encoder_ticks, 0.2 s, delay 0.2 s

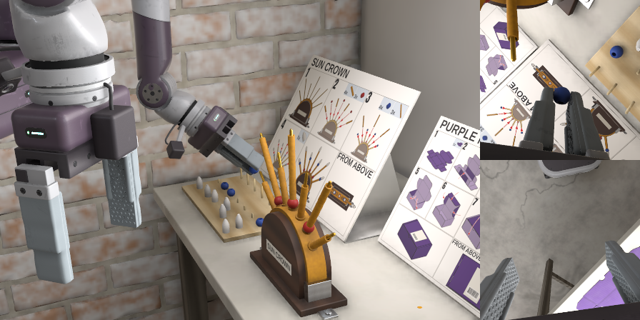R joints -17 20 19 126 0 16 17, 333 -104 1074, 0 0 -100, 0 100 0, 94. L joints 91 60 39 84 -75 -51 48, 219 544 899, 74 19 -64, -64 48 -60, 16. Torso joints 873. Base. Camera 653 -516 1317, -37 86 -34, 92 38 -5
1856,2272,2259,3482,2051,2227,2237,94,3086,2733,2490,2998,1197,1473,2598,16,873,0,0,2048

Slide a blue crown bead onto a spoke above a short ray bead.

1856,2272,2259,3482,2050,2227,2238,94,3125,2795,2415,2977,977,1356,2767,12,873,0,0,2048
